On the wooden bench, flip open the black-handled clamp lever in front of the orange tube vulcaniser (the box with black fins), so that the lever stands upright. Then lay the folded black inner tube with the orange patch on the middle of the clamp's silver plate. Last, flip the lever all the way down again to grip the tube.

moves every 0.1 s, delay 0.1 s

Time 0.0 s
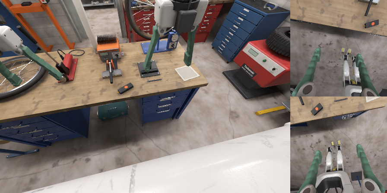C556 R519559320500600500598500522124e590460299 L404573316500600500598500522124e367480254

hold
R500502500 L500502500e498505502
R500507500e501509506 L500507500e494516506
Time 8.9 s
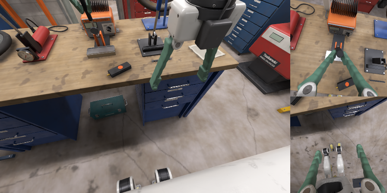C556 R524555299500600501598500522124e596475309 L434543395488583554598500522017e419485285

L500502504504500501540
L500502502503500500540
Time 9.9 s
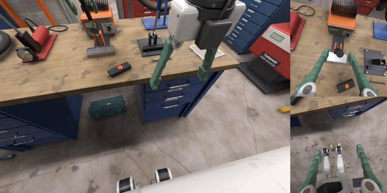C556 R524555299500600500598500522124e596474309 L434544394487581557598500522070e415484283

L501500496e498495497
L503502485500500500503e488491492
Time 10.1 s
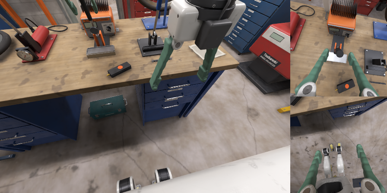C556 R524555299500600500598500522124e595474309 L434544394487581557598500522070e415484283

L506505472500502500500e475491488
L512510461499509501500e460502488
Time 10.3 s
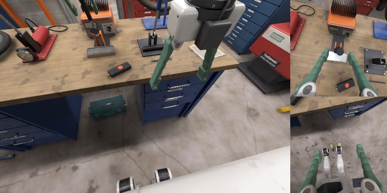C556 R524555299500600500598500522124e595475309 L435544392487581557598500522070e413482282

L517514456499516502500e452513490
L520517460499522502500e455516490
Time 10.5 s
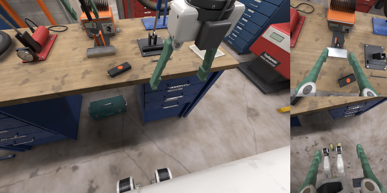C556 R524555299500600500598500522124e595475309 L438546384490581558599501517073e405482279

L523519467499525502500e464512489
L525521472498527502500
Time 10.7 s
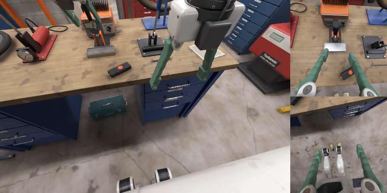C556 R524555299500600500598500522124e596475309 L442550375497581559600503501073e395485277

L526520474498527502500
L525522476498527502500
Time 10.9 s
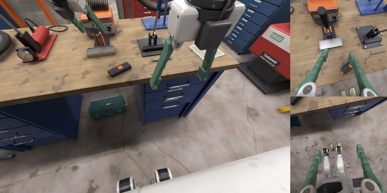C556 R524555299500600500598500522124e596475309 L447554368507581558598505482073e389488275

L524523478498527502500
L522528479499527502500e486516499
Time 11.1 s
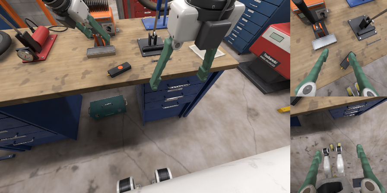C556 R524555299500600500598500522124e596475309 L453558363516582555593506463073e384491274

L520533481499527502500e488517500
L516540484499525502500
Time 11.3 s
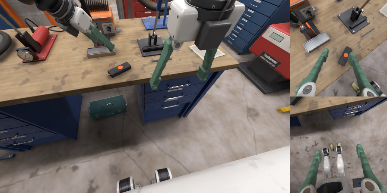C556 R524555299500600500598500522124e596475309 L457562360523583551586507449073e381494274

L511544489499522502500
L506536495499514501500
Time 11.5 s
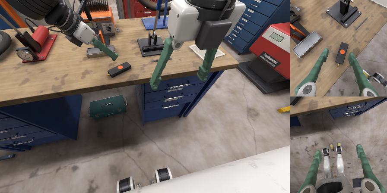C556 R524555299500600500598500522124e596474309 L461572355533584544571509430073e379499274

L502524498
L500512499
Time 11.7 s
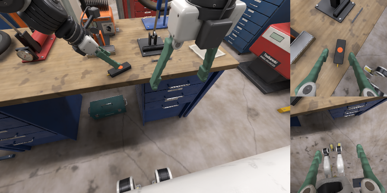C556 R524555299500600500598500522124e596474309 L463579354536584540563509423073e379504276

hold
hold
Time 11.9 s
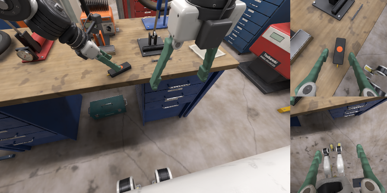C556 R524555299500600500598500522124e596474309 L463584353537585539562509422073e378506276

L500500500500500500500
hold
L500504500499500500500
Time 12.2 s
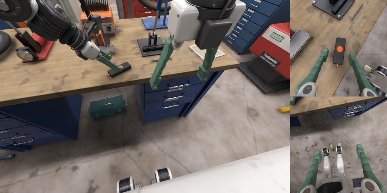C556 R524555299500600500598500522124e596474309 L463584353537585539562509422073e378506276

L500509500497500499500
L500517499494500498500e505507505
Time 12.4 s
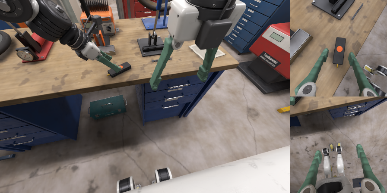C556 R524555299500600500598500522124e596474309 L463585353537585538562508422073e378506277

L500522499493500498500e504509506
L500520499495500499500e504507505
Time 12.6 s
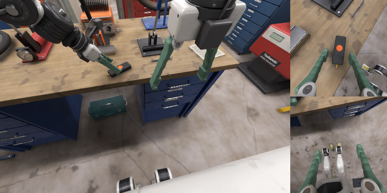C556 R524555299500600500598500522124e596474309 L463589353538586533562503421073e379508278

L500513499e501507503
L500506499e499505501
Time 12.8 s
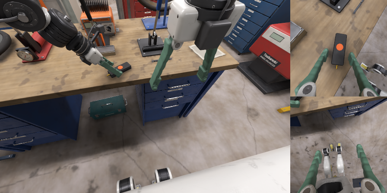C556 R524555299500600500598500522124e596474309 L463593353539587531562500421073e380510279

hold
hold
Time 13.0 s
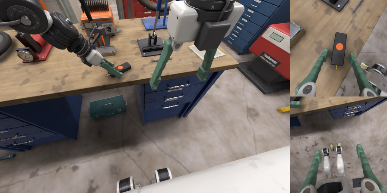C556 R524556299500600500598500522124e595474309 L463595353539587531562500421073e380511279

L500499501500500500464
hold
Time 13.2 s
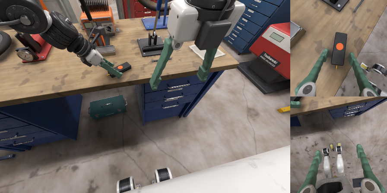C556 R524555299500600500598500522124e596475309 L463594353539587531562500421073e380511279

hold
hold
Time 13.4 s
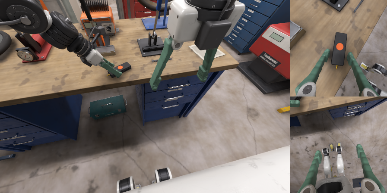C556 R524555299500600500598500522124e595475309 L463594353539587531562500421063e380511279

hold
hold
